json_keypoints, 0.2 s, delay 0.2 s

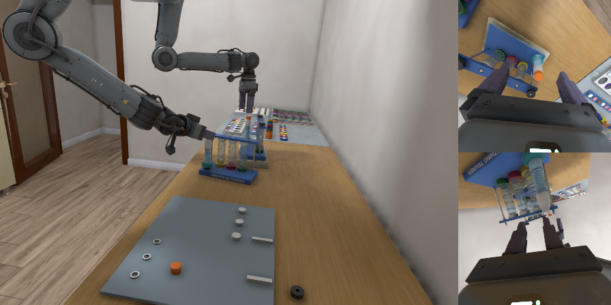R 211 45 173, 43 83 -36, -87 48 8, 34. L 310 386 222, 0 0 -100, -42 91 0, 94. Base. Camera 425 -903 428, -13 94 -31, 99 16 6
{"right": {"points": [160.3, -54.9, 215.8, 234.9, 31.8, 170.5, 187.9, 57.7, 174.8]}, "left": {"points": [309.8, 385.4, 342.0, 285.5, 437.2, 222.1, 333.7, 333.9, 221.9]}, "base": [0.0, 0.0, 0.000]}

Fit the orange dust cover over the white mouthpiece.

{"right": {"points": [165.4, -122.6, 213.5, 244.2, -56.3, 146.3, 204.9, -20.9, 156.8]}, "left": {"points": [309.7, 385.3, 341.9, 285.4, 437.2, 222.1, 333.6, 334.0, 221.8]}}
